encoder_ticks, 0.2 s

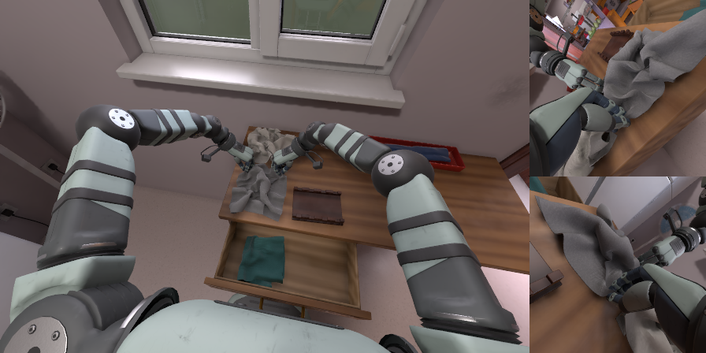R joints 94 -1 41 46 7 -54 -101, 568 29 812, -1 0 -100, -20 98 1, 0, tips 14 36 103, 19 46 104, 4 45 104, -11 43 102. L joints 104 26 31 69 -1 -47 -104, 558 163 814, 1 -2 -100, 1 100 -2, 0, tips 13 -34 106, 18 -45 106, 5 -45 106, -11 -38 102. Torso joints 691. Base. Head 10 55. Camera 124 13 1413, 56 10 -82, 17 -98 0
3116,2035,2520,2568,2129,1436,898,0,14,36,103,19,46,104,4,45,104,-11,43,102,3232,2344,2401,2835,2034,1515,866,0,13,-34,106,18,-45,106,5,-45,106,-11,-38,102,691,0,0,2048,2162,2674

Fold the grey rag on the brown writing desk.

3118,2034,2518,2573,2135,1439,903,0,16,58,91,17,33,98,4,41,101,-11,43,102,3234,2343,2400,2837,2040,1515,873,0,17,-66,90,16,-25,98,4,-35,101,-11,-38,102,690,0,0,2048,2162,2674
